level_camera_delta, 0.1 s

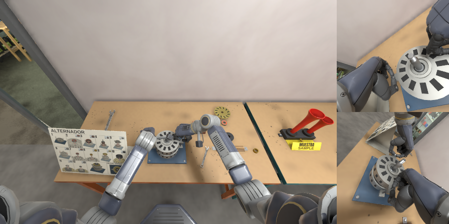R 73 695 368, 0 100 0, -96 0 28, 0, tips 18 35 105, 19 57 108, 7 44 70, -10 41 62, -22 40 56. L -92 695 368, 0 100 -1, 14 -1 -99, 1, tips 18 -34 107, 19 -56 108, 6 -44 70, -10 -40 62, -21 -39 56. Base. Head 0 50. Camera 811, 0 77 64, 100 0 0

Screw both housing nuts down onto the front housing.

R501502500500543500500t501505498i502493496m500500498r500501499l501501499 L499501501500543499499t500494497i501509495m500500497r500499498l500500499 B500500500
